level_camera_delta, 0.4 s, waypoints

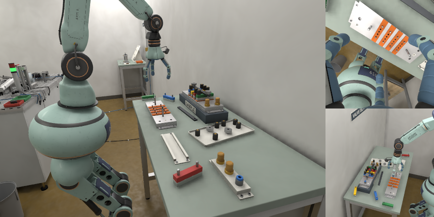R -44 192 989, -1 100 7, 28 7 -96, 114, tips 0 -67 147, 56 32 147, -55 32 147. Base. Camera 390, -2 35 94, 100 4 0

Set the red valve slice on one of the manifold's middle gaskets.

R521494383498494500470t500511500i484490500m516490500
